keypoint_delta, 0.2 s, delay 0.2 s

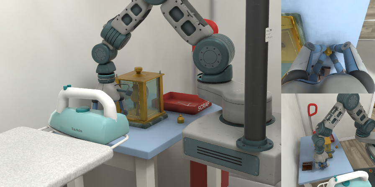R -133 540 1565, 0 100 0, -99 0 -17, 22, tips 0 -21 157, 22 0 157, 0 20 158, -22 0 157. Base. Camera 560, -1 26 96, 100 4 0

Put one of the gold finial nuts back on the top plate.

R500500500483500497517500503t500509496i487500495m500486494r513500495 B500500500
